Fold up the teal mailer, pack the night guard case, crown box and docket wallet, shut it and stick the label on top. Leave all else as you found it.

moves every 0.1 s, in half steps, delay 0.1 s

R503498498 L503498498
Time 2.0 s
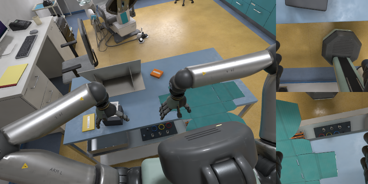C552 R526677349500600500400500493126t500425645i523574647m500574647r477574647e598587337 L445668336500600499600500507126t500576645i523426647m500426647r477426647e406577274

R503494498 L503494498
R502482499e498484501 L502482499e502482503
R502466499e498468501 L501464497e501466504
R502452496e500456500 L502452496e501456502
R502448496e501456497 L502448496e504454499
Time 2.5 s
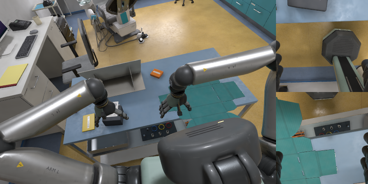C552 R526672350500600500400500493126t500425645i523574647m500574647r477574647e598583337 L445663337500600499600500507126t500576645i523426647m500426647r477426647e406573274

R503450498e500458500 L503450498e504456502
R502456499e498460501 L503454498e503458505
R502462499e498462501 L502462499e502460506
R502462499e498462501 L502462499e501460504
R503460498e499462503 L503460498e501460504
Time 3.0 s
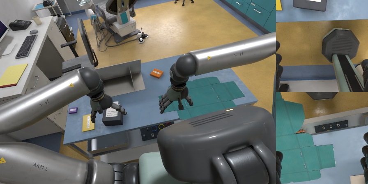C552 R526660349500600500400500493126t500425645i523574647m500574647r477574647e598571336 L445651337500600499600500507126t500576645i523426647m500426647r477426647e406562273

R502466496e498464504 L503464498e500462507
R502480496e499474506 L503478498e498472508
hold
hold
hold
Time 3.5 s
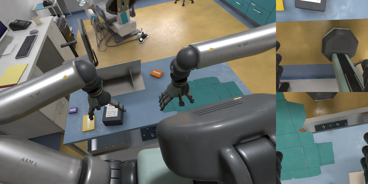C552 R526654349500600500400500493126t500425645i523574647m500574647r477574647e598563337 L445645337500600499600500507126t500576645i523426647m500426647r477426647e406554274

hold
R503496498
hold
L501498497500496500500
L497496499502492499500
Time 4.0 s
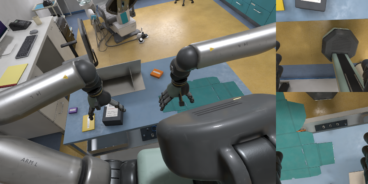C552 R526654349500600500400500493126t500425645i523574647m500574647r477574647e598564337 L445645336500600499600500507126t500576645i523426647m500426647r477426647e406554274

L494496502502486496500
L491494504503478493500e488508489
L488494503504472492500e487510485
L485494506503468491500e483514482
L483494507504462488500e479520480
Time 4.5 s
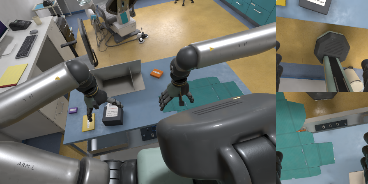C552 R526654349500600500400500493126t500425645i523574647m500574647r477574647e598563337 L442644338505600502596494526126t500576645i523426647m500426647r477426647e403556271

L481494508503456486500e477522477
L478496507503452483500e476528475
L477496509501448480500e473532475
L475498510499442477500e470538474
L475500512498440475500e471542476
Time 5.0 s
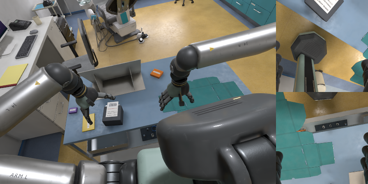C552 R526654349500600500400500493126t500425645i523574647m500574647r477574647e598563337 L436643341519598509573479565126t500576645i523426647m500426647r477426647e396564264

L476504511496438473500e471546476
L477508513493436471500e471552479
L480512514489434466500e470558481
L481516515484432462500e471564486
L486520519482432459500e473570492
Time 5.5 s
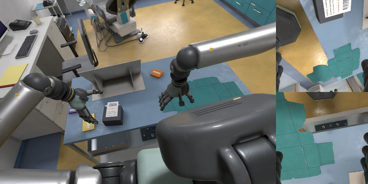C552 R526654349500600500400500493126t500425645i523574647m500574647r477574647e598564337 L431645345536591519522472594126t500576645i523426647m500426647r477426647e388578257

L492524520478434457500e475574495
L499528523474436458500e479568502
L506532527468438456500e481570511
L515534529466442453500e485576517
L523536530460446452500e486582526
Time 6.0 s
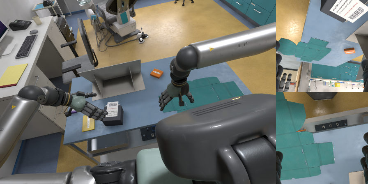C552 R526654349500600500400500493126t500425645i523574647m500574647r477574647e598563337 L429653353558576528451506587126t500576645i523426647m500426647r477426647e381597256

L533536534457450454500e491580537
L542538537452452455500e496580544
L551536540451458456500e502574549
L561536540447462458500e508566555
L569530540445466462500e511558563
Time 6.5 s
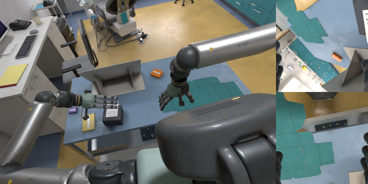C552 R526654349500600500400500493126t500425645i523574647m500574647r477574647e598563337 L440663364575560527435562543126t500576645i523426647m500426647r477426647e379618266

L575530539442470465500e516552566
L578528536443474469500e518542570
L582526536442476474500e523536574
L585522532442478479500e526528574
L588520530443482483500e531522578
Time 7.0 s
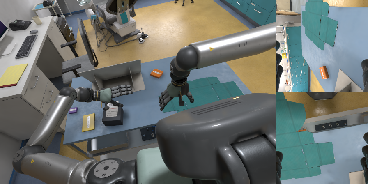C552 R526654349500600500400500493126t500425645i523574647m500574647r477574647e598563337 L458670374585550519451587490126t500576645i523426647m500426647r477426647e384631284

L586518526443484488500e533512577
L582516521445484494500e534504571
L580514518447486497500e537498572
L575512514450486500500e537492569
L569512513455486504500e537488562
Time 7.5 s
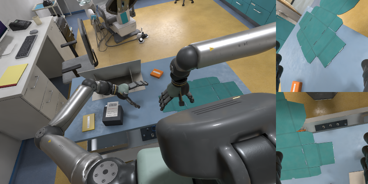C552 R526654349500600500400500493126t500425645i523574647m500574647r477574647e598563337 L483677381587548504465568436126t500576645i523426647m500426647r477426647e393634304

L564512512458486507500e538486559
L559510508461488510500e540482555
L553510507462488511500e540478552
L546508507467488513500e539478546
L541508506472488512500e535478541
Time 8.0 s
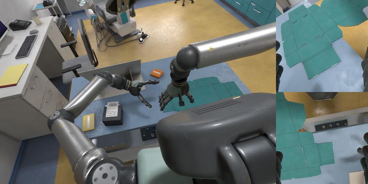C552 R526654349500600500400500493126t500425645i523574647m500574647r477574647e598563337 L499680384583555494471535411126t500576645i523426647m500426647r477426647e403629319

L534506504475488512500e533480534
L529506504479488512500e529480529
L522506504481490511500e529478524
L517504503485490510500e522482521
L517502503488492508500e521486520
